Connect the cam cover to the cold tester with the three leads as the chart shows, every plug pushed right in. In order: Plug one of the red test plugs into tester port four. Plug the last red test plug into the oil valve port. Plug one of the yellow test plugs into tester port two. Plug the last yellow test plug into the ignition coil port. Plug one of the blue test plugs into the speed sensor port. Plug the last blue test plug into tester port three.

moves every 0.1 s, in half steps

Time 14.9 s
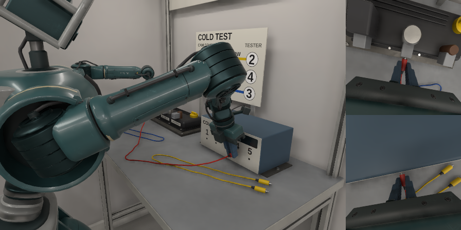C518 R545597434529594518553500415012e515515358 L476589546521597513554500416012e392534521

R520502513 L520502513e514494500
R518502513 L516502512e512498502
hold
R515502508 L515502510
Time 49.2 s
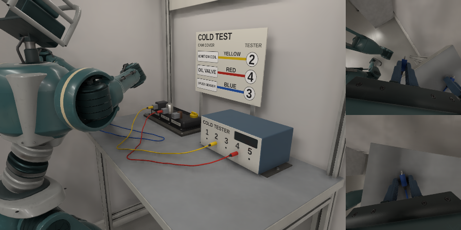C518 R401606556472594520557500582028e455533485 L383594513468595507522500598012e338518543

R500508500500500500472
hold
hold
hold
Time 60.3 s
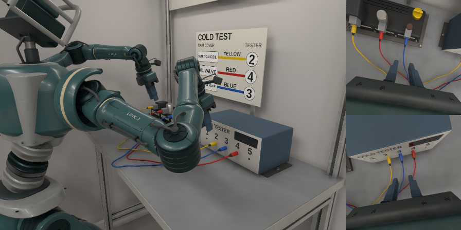C518 R521572436529594518554500416028e496553359 L474563514527595517553500415028e387512525

hold
hold
hold
hold
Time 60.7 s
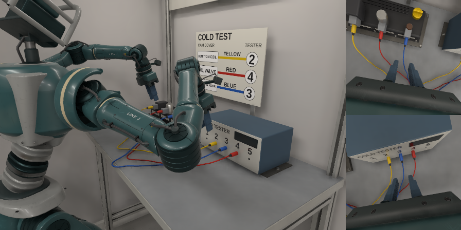C518 R521572436529594518554500416028e496553359 L474563514527595517553500415028e387512525

L500500500
hold
hold
hold
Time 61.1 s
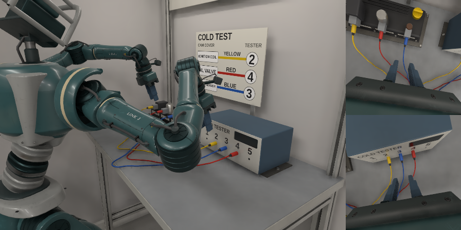C518 R521572436529594518554500416028e496553359 L474563514527595517553500415028e387512525

done
